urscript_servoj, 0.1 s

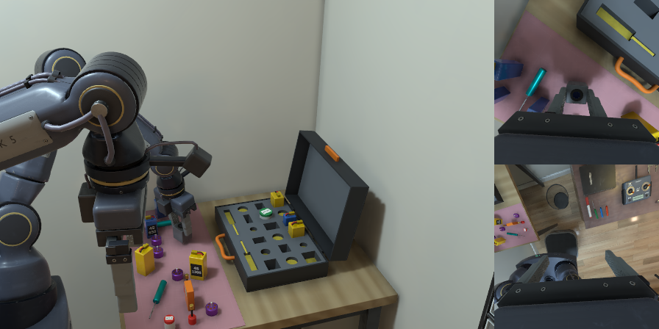R joints -81 16 -85 66 -5 111 -5, 366 -253 1255, 0 0 -100, 0 -100 0, 110. L joints 24 22 -4 111 -36 33 40, 411 411 848, 13 11 -99, 64 -77 0, 39. Torso joints 479. Base. Camera 444 -771 1669, 10 87 -47, 99 -12 0
servoj([-1.4141, 0.2753, -1.4817, 1.1546, -0.0796, 1.9391, -0.0905]) # right
rq_move(0) # right
servoj([0.4115, 0.3915, -0.0620, 1.9292, -0.6198, 0.5676, 0.6908]) # left
rq_move(164) # left
set_torso([0.479])
set_base([0.000, 0.000, 0.0000])

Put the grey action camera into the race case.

servoj([-1.4105, 0.2765, -1.4800, 1.1538, -0.0783, 1.9390, -0.0919]) # right
servoj([0.3713, 0.3643, -0.0159, 1.8558, -0.5758, 0.6903, 0.6471]) # left
rq_move(184) # left
